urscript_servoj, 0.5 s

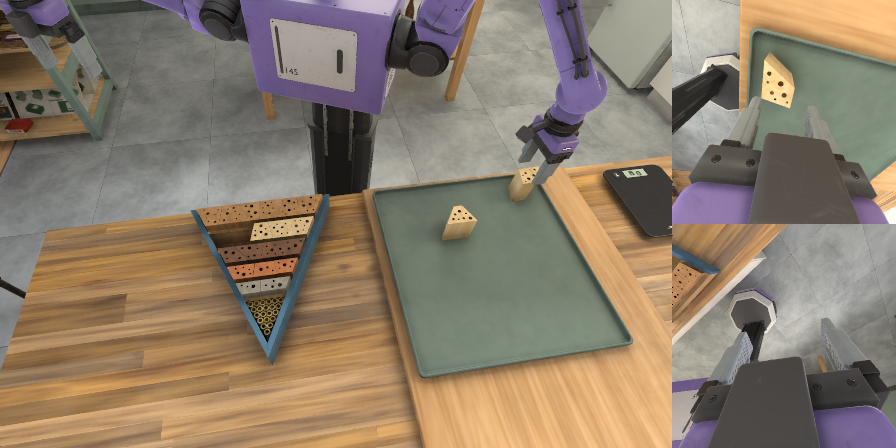R joints 162 77 51 105 2 -159 97, 387 -413 352, 0 0 -100, 0 -100 0, 94. L joints 167 10 -72 132 27 -42 43, 169 543 135, 1 0 -100, 89 46 1, 59. Torso joints 838. Base. Camera 875 287 787, -53 -17 -83, -30 95 0
servoj([2.8220, 1.3510, 0.8902, 1.8271, 0.0317, -2.7803, 1.6977]) # right
rq_move(0) # right
servoj([2.9215, 0.1659, -1.2613, 2.2993, 0.4748, -0.7324, 0.7505]) # left
rq_move(95) # left
set_torso([0.838])
set_base([0.000, 0.000, 0.0000])

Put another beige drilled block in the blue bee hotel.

servoj([2.8223, 1.3522, 0.8901, 1.8280, 0.0315, -2.7807, 1.6980]) # right
servoj([2.8882, 0.1868, -1.3011, 2.2993, 0.5210, -0.7219, 0.6648]) # left
set_base([0.000, 0.000, -0.0001])
